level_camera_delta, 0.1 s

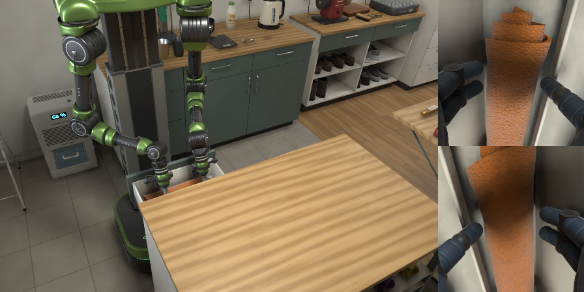R -238 1210 1184, -12 96 24, -44 -27 86, 60, tips 0 -39 146, 12 38 147, -12 38 147. L -68 1211 1268, -12 97 23, 44 26 -86, 61, tips 0 40 146, 12 -37 147, -12 -37 147. Base. Camera 1901, 1 62 78, 100 -2 0

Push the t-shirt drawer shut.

R502495497500500500508t500495500i500505500m500505500 L502495496500500500516t500512499i500494500m500494500 B500500500
